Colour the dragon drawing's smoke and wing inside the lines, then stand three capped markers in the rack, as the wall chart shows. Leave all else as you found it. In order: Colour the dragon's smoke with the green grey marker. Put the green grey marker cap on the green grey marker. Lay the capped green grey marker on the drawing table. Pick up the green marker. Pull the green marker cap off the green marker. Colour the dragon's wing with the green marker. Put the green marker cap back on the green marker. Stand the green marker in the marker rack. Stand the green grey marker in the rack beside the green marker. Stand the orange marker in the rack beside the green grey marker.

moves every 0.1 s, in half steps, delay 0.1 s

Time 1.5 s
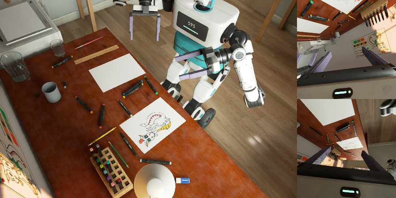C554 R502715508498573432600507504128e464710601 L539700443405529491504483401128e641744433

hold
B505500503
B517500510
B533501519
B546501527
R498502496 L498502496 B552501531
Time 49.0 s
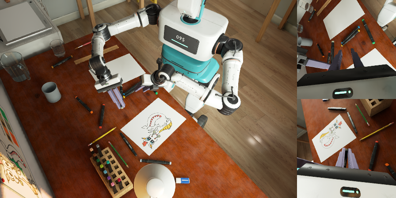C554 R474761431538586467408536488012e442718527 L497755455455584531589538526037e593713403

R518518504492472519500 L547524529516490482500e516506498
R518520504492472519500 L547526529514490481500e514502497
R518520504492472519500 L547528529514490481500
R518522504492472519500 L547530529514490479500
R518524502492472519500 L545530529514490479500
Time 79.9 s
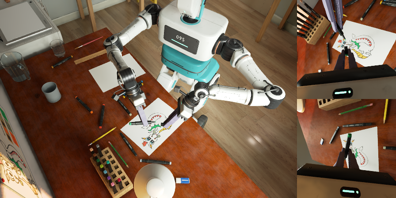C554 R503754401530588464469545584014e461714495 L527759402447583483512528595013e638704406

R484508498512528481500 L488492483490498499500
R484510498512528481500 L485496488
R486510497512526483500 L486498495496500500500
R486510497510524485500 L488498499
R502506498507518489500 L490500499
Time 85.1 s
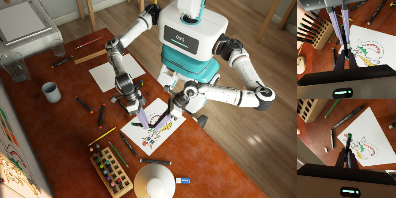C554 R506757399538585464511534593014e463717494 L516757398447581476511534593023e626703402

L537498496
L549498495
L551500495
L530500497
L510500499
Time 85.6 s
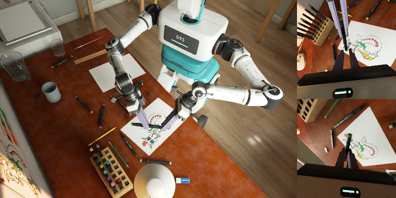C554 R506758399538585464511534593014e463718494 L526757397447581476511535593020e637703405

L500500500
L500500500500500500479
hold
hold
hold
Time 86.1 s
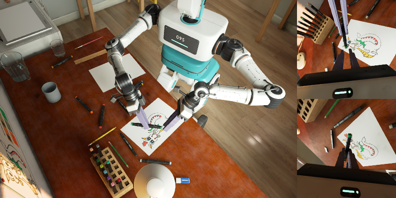C554 R506758399538585464511534593014e463718494 L527757397447581476511534593013e638703406

hold
hold
L496504500
L494508499
L494506499
L492502499
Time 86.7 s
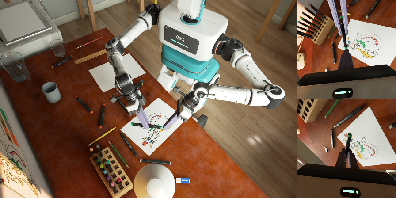C554 R506758399538585464511534593014e463718494 L526758397447581477511534593000e637703405

R502500500 L494498501
R506500499 L496494502
R508498499
hold
R508500501
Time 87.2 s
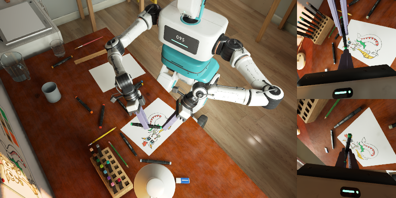C554 R506758399538585464511534593014e463717494 L526757397447582476511534593000e636703405

hold
hold
R512498499500498496500 L492498503500502504500
R516498500 L488496503
R522498498498496496500 L487496505502502504500
R526498499499496494500 L485494507
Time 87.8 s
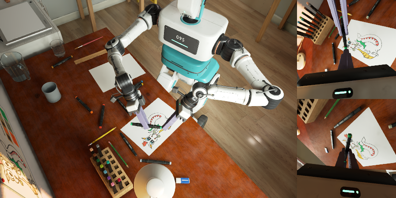C554 R506758399538586465512534593014e463717494 L526758397447581476511534593000e636703405

L483494504499504506500
hold
hold
R528498501 L481494506
R530498499499494494500 L479492506
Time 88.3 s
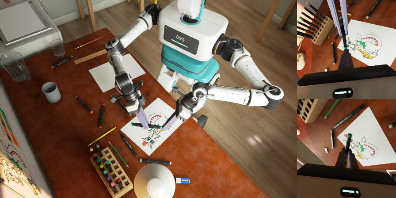C554 R506757399538585464512534593014e463718494 L526758397447582477512534593000e636704405

hold
hold
R532498499
L481494506
R530498501
R522498500498496496500 L487494505
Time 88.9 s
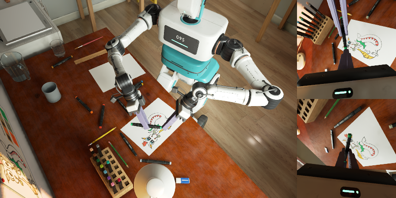C554 R506758399538585465511534593014e463718494 L526758397447582477511534593000e636703405

R514498499498498498500 L494496501500502504500
R506500501 L500498500500500502500
R500502500500500500500 L504500500500500500524
R498502500e498492500
R498500500 L502500498
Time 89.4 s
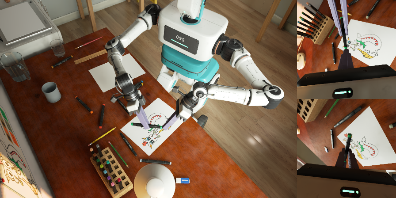C554 R506758399538585464511534593014e463718494 L526757397447582476512534593000e637703405

hold
hold
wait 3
L496500502
L484498502
L472496503500500498500
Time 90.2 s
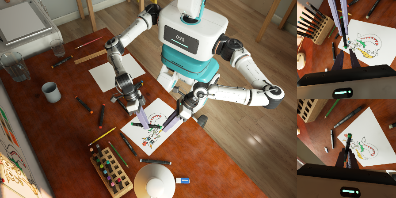C554 R506758399538585464511534593014e463717495 L526757397447581477512534593024e637703405

L467496505e465492488
L471496505e471492491
L484496502e480492496
L494500501e496498498
hold
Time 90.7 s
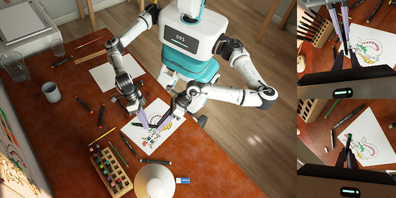C554 R506758399538585464511534593014e463717495 L519756398448582477512534593024e629702403

L500500500500500500476
hold
hold
hold
hold
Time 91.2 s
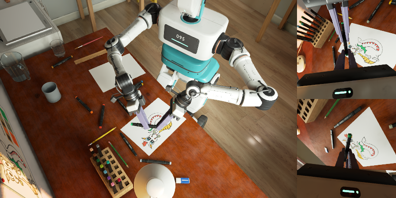C554 R506758399538585464511534593014e463716495 L519756398448582477512534593013e629702403

hold
R498500500
R496500500 L502500500500498500500
L504500498
R494500501500502502500
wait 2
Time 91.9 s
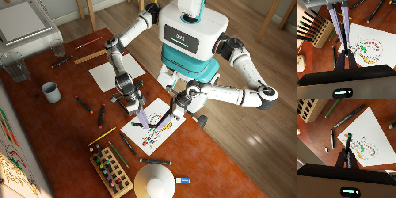C554 R506757399538585464511534593014e463716495 L519756398448582477512534593013e629702403

hold
R498502500 L502500498
R500500500500500500520 L500500500
R500500500 L500500500500500500500
hold
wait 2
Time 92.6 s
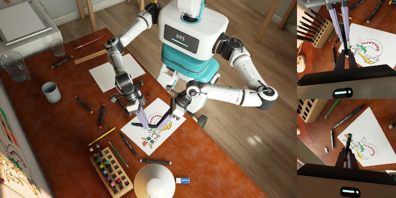C554 R506758399538585464511534593014e463716495 L519756398448582477512534593013e629702403

hold
hold
R498494504 L496496500498504498500
R493484507 L492492497497510494500
R485472511 L487486491493516485500
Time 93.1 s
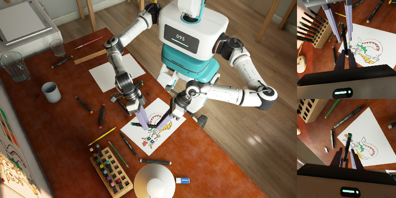C554 R505757400538585464511534593034e462716495 L519756398448583477514535593013e628702403

R476466516502502502503 L481480486490522481500
R462464520503508506500 L477478488490526479500
R451466525507514511500 L477478488488526479500
R441470526509516515500 L477476488488528481500
R437474528509518515500 L477478486488528483500
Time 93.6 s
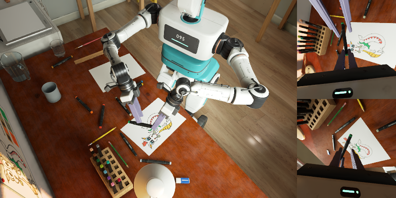C554 R496747405530589464516532593037e458711498 L513751395460589479541538583013e616696401

R435478528511518515500 L478478484487528485500
R433482529511518515500e484466514 L475478485489530485500
R435488530511518515500 L473478485489530485500
R435492530513518515500 L473480485487532485500e455476507
R435498530513520513500 L473480485487532487500
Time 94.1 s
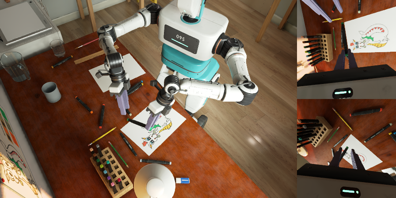C554 R478743413511595470528526592037e454703503 L506745391468593480568537563013e604692402

R434502532513520513500 L474480483487532489500
R434508532513518513500 L472482483487532491500
R435510530515518512500 L472482483485532492500
R437516530515518512500 L472484483484532494500
R439520530515518512500 L472484483484532494500
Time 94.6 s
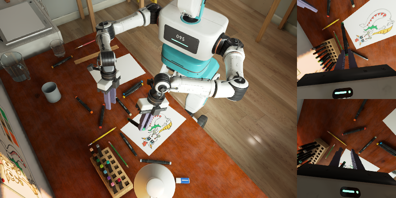C554 R459744422495598482542519589037e452699505 L499739386471593478587535534013e593687404

R438526532517518512500e500492500 L472484483484532494500
R438530532517518512500 L470486483484532496500
R441532530515518512500 L472488481482532496500
R443536530517518512500 L470488483482532498500
R445538531517518510500 L470488483480530500500
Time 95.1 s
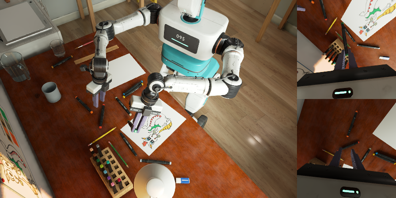C554 R443752431483599499556511582037e452699506 L491736382468591473594534500013e587686406

R445542531517516510500 L472490483480530500500
R445544531519516510500 L470490483480530500500
R447546529519516510500 L470490483478530502500
R453544523515514510500 L472490483476528504500
R462538520513512507500 L472490483476526504500
